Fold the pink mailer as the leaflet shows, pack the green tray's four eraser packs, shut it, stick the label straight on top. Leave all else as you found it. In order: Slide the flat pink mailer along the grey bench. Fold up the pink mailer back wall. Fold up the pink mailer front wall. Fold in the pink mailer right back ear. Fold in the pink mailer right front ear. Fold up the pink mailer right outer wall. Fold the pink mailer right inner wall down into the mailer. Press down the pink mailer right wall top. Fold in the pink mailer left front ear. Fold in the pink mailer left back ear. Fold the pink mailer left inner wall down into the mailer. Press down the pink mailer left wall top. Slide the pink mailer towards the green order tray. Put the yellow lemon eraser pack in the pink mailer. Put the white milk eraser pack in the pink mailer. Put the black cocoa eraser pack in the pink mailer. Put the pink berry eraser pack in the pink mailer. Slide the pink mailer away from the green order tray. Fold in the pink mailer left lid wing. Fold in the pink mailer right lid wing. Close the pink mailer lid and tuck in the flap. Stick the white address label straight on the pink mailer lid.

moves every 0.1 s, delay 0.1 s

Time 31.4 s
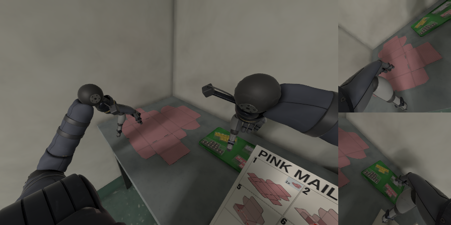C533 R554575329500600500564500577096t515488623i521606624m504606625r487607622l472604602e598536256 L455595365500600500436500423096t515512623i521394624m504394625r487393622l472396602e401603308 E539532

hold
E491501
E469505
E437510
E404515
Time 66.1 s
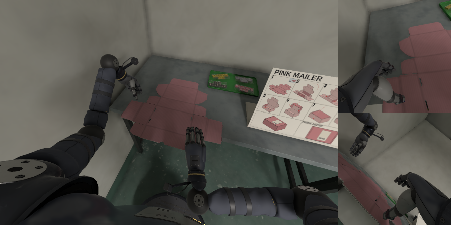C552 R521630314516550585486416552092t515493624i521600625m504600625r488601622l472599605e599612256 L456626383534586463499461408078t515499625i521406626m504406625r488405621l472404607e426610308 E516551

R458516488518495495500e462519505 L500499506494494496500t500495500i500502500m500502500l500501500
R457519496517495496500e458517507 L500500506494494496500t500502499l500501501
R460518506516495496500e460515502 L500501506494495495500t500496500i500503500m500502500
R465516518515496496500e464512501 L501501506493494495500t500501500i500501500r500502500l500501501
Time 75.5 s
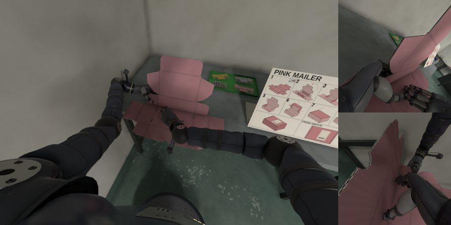C551 R505644357537563569414495551093t514493624i521601625m504600625r488601622l472599605e582593287 L481630382572531438441480422056t515489625i521418625m504418625r487417621l472415609e441605316 E516551

Rt520509501 L503508512495496503500
hold
Li500499500
Rt521510501i503491501
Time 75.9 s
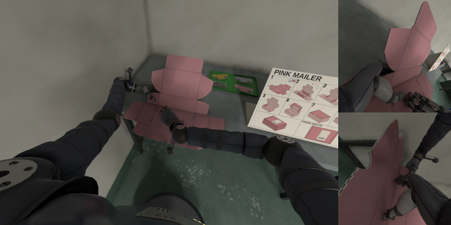C551 R505644357537563568414495551093t514493624i521601625m504600625r488601622l472599605e582593287 L483633387574529440447471420055t515488625i521418625m504418625r487417621l472416609e441600320 E516551

hold
Ri503490501
Li500501500
hold
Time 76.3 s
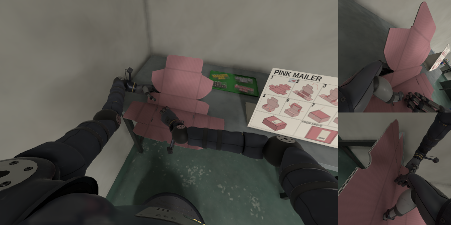C551 R505644357537563568414495551092t514493624i521600625m504600625r488601622l472599605e582593288 L483633387574529440447471420056t515488625i521418625m504418625r487417621l472416609e441600320 E516551

Rt521511501
Ri502491502
hold
Ri502491503
Rt522511501
Ri503491502
Rt522511501
hold
Rt522512501i503492502
hold
Li501502500
Ri503493501 L497502503503499502500t500497500i500502500r500506500l500505500
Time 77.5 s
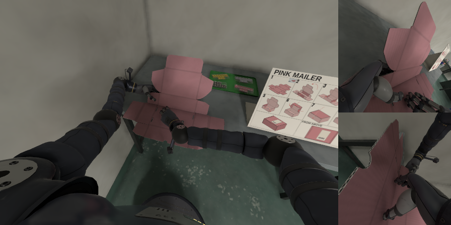C551 R505644357537563568414495551092t515493624i521599626m504600625r488601622l472599605e582593288 L483633387574529440447471420056t515488625i521418625m504418625r487417621l472416609e441600320 E516551

L492503504508497506500t500493499i500504500m500502500
L489504505512496510500t500488499i500506500m500503500
Rt522512501 L488505505514496511500t500501500i500501500m500502500r500497500l500498500
L488505504514496510500t500504500r500497500
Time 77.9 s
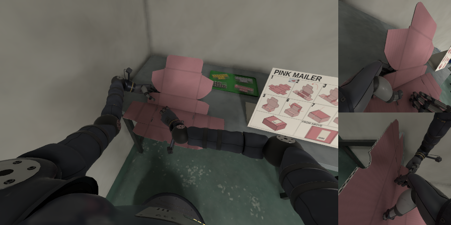C551 R505644357537563568414495551092t515493624i521600625m504600625r488601622l472599605e582593288 L480634388574542446452476416047t515482624i521421625m504419625r487423621l472420609e441605316 E516551

L488506503514496510500l500498500
L489506504514496510500t500501500i500501500m500501500r500501500l500501500
Ri504493501 L488509504514496510500i500501500l500501500
L488508499514496509500t500498500m500500501r500502500l500502500
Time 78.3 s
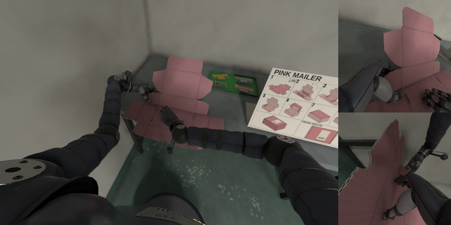C551 R505644357537563568414495551092t515493624i521600625m504600625r488601622l472599605e582593288 L474637390568563462461488409050t515485624i521421625m504420625r487420621l472418609e439613309 E516551

Ri504494502 L489502490514496508500t500492500i500504500m500501500
Rt521513501 L492494481512497506500t500498500i500501500r500505500l500505500
L494489476509498504500t500492499i500505499m500503499
L494493478505498502500t501489498i500507499m500503499
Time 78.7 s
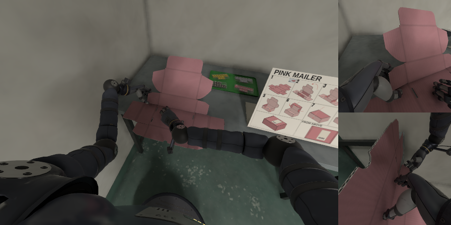C551 R505644357537563568414495551091t515493624i521600626m504600625r488601622l472599605e582593288 L470637386561577481467503406043t515480624i521423625m504421625r487423621l472421609e437621298 E516551

L494504484500497501500t501488498
Rt521512501 L498508486497497502500t501491498i500507499m500502500
Ri503494501 L505502481496498503500t499509502i500501501m500502501e495507484
L513494480496500503500t499507502i500499501m500499501r500503500l500503500e492505487
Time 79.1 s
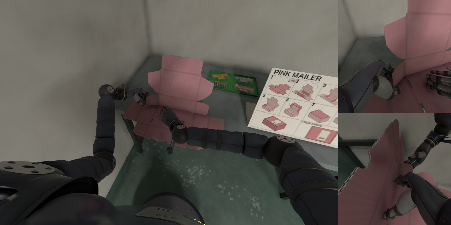C551 R505644357537563568414495551091t515494624i521600626m504600625r488601622l472599605e582593288 L467637378559579486471505404029t516469622i521427625m504424624r487426621l472424609e436627288 E516551

L518488486498502503500t499509502i500500501m500502501r500501500l500501500
L522488493500504503500t500501500m499500500r500501500l500501500
L526493495500506503500t500496499i500504499m500502500
Rt520512501 L528499496500507503500t501489498i500507499m500502499r500501500l500501500
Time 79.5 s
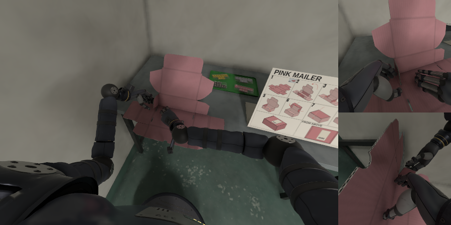C551 R505644357537563568414495551091t515494624i521600625m504600625r488601622l472599605e582593288 L473633371556581483470501405037t515477624i521425626m504425625r487428621l472426609e435628286 E516551

L528505500500508503500t501484496i500509498m500504499
L525510507501508502500t501485496i500508498m500504499r500502500l500502500e503495511
L520514515501508502500i500506498m500504499
L515517516501506501500t499513504i500495502m500502501l500502500
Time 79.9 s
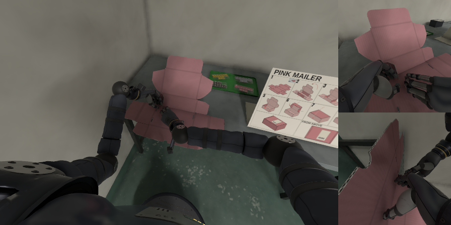C551 R505644357537563568414495551091t515494624i521600625m504600625r488601622l472599605e581593288 L486634370549584477458500409015t516463621i521435624m504429624r487429621l472427609e438626289 E516551

L513518513502504500500r500501500
L504510506
L492496499
L476486496501499501500
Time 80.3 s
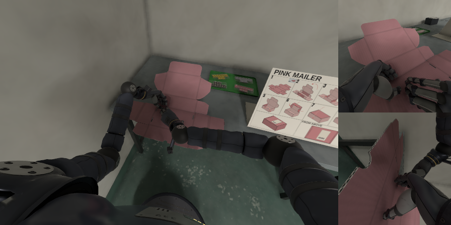C551 R505644357537563568414495551091t515494624i521600625m504600625r488601622l472599605e581593288 L490639375547585476452502412028t515474625i521431626m504431625r488432621l472428609e440625293 E516551

L462481498501498501500
R500507496500501504500t520511501 L463476496502501502500t500502500i500499500m500498500r500498500l500498500
R499496490503501507500 L477470490505508503500
R496488480507500510500e513512487 L494471488507514503500t500503500i500497500m500497500r500497500l500497500
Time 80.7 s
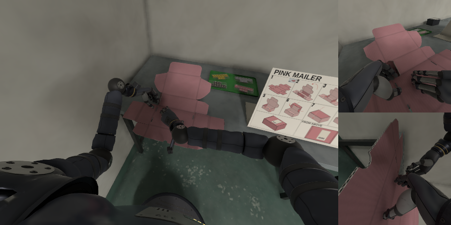C551 R505644357537563568414495551091t515494624i521600625m504600625r488601622l472599605e582593287 L479632373546586478454503411030t515475625i521431626m504431625r488431621l472428609e432624292 E516551

R494483470511500513500t517506500i499503499e514517481 L504480491508516503500
R494484464513501514500t510501499i497505499e513522477 L510489494508516504500t500503500i500497500m500497500r500497500l500497500
R494485463514501515500t506498499i497505499e511525474 L512493496508516504500
R494487463514500514500t489492499e508525473 L513495497507516504500t500503500i500497500m500497500r500497500l500497500
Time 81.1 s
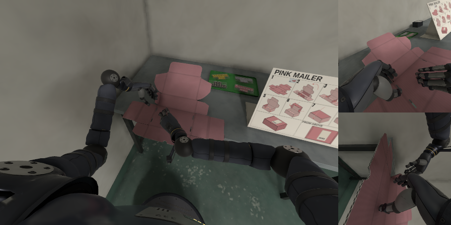C552 R503637345528558576417475549080t533504625i523597626m504600625r488601622l472599605e587599280 L477622368536591480435510425036t515478625i521427626m504428625r488427621l472425609e428621295 E516551

R493488463514500514500t485491499e505524474 L514496498507516504500
R493492464513500514500t485492499e501523474 L514499497507516504500t500503500i500497500m500497500r500497500l500497500
R493496465513500514500t490496500e498523475 L514500497508516504500
R493502468514501513500e495522476 L514501497508516503500t500504500i500497500m500497500r500497500l500497500
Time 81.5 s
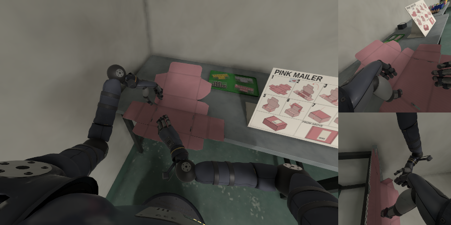C552 R500632332518548586423453543089t522496625i521600626m504600625r488601622l472599605e590609269 L482620367527595482420512441041t515481625i521425626m504425625r487424621l472422609e429618299 E516551

R492507472514500513500e491521479 L514504496507515503500
R491511475513500513500e489518482 L513508496507515504500t500503500i500497500m500497500r500497500l500497500
R492514477513500513500 L513511497507516504500
R493517487513499513500 L513514497507516503500t500503500i500497500m500497500r500497500l501497500
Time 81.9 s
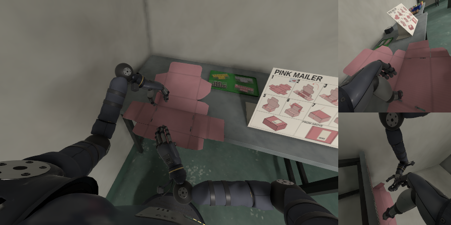C552 R496633319509532594436429530091t515493625i521600626m504600625r488601622l472599605e587617260 L488622366517598489407512466049t515485625i521421626m504421625r487421621l472419609e431616302 E516551

R495521504513498512500 L513517496507516503500
R498518517511499510500 L512519496508516504500t500504500i500497500m500497500r500497500l500497500
R500511521508499507500 L512522497508516504500
R501504517505499504500 L510518497505512503500l500499500
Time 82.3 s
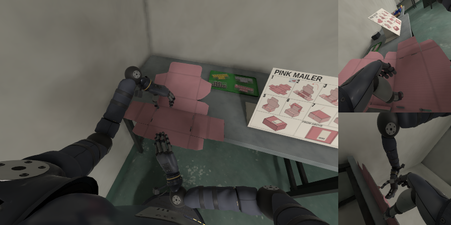C552 R494641319503515599450415514091t515493625i521600626m504600625r488601622l472599605e579622258 L493629364510599496401510491055t514488625i521418626m504418625r487418621l473415609e432616303 E516551

L505509498502506501500
R501500502
hold
hold
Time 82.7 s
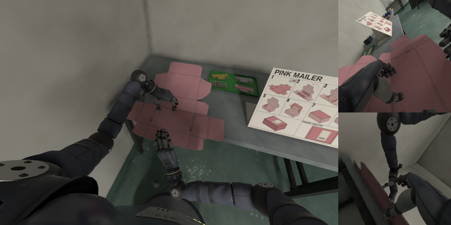C552 R494641323502510599453412510091t515494625i521600626m504600625r488601622l472599605e576622260 L496634364507600500400507503058t514490625i521417626m504417625r487417621l473414609e433616304 E516551

hold
hold
L500499499
L500498498
hold
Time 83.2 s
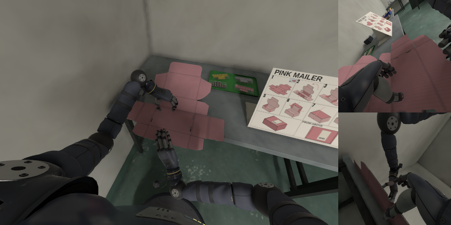C552 R494641324502510599452413510091t515494625i521600626m504600625r488601622l472599605e576622260 L496634364507600500400507503058t514490625i521417626m504417625r487417621l473414609e433616304 E516551

hold
hold
R500499497 L503513499503506501500t501501500i500499500m500499500r500499500l500499500
R499499495 L506525498506512503500t501502500i500498500m500498500r500498500l500498500
R499500497 L505524498505512503500
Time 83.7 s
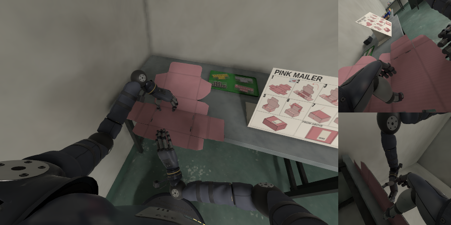C552 R494641323502510599452413510091t515494625i521600626m504600625r488601622l472599605e577622260 L496635363507600502400507506058t515490625i521417626m504417625r487416621l473414609e433616303 E516551

R500500500 L502516499504509502500i500498500m500498500r500498500
L500513500504509502500
L499512499504508502500
L499512500502505501500
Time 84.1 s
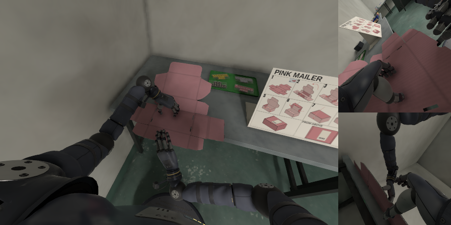C552 R494641323502510599452413510091t515494625i521600626m504600625r488601622l472599605e577622260 L497643363504600508402502522062t517491625i521415626m504415625r487414621l472412609e434616304 E516551

Lt497501500i501500500
hold
Lt495501500
Lt495501499i502500500
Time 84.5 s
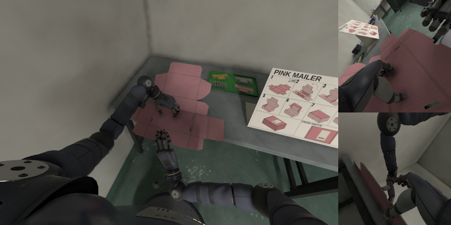C551 R494641323502510599452413510091t515494625i521600626m504600625r488601622l472599605e576622260 L498643364503599510403501526062t518492625i520415625m504415625r487414621l472412609e434616305 E516551

Lt494501499
R500501503
R500501503 Lt495500500
R500501503
hold
